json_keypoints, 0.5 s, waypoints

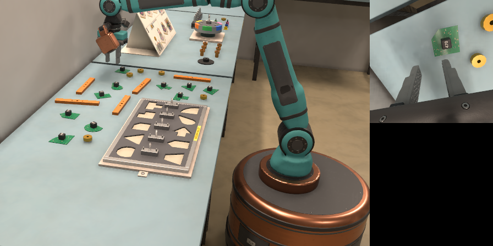R 838 -37 53, 1 -1 -100, -97 24 -1, 34. Camera 462 1683 647, 4 -90 -44, -100 -7 6
{"arm": {"points": [837.1, -36.4, 172.6, 864.2, -43.5, 52.8, 811.2, -30.6, 52.4]}}

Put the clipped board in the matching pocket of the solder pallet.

{"arm": {"points": [801.9, -52.9, 164.4, 828.2, -60.3, 44.4, 775.6, -46.1, 44.4]}}
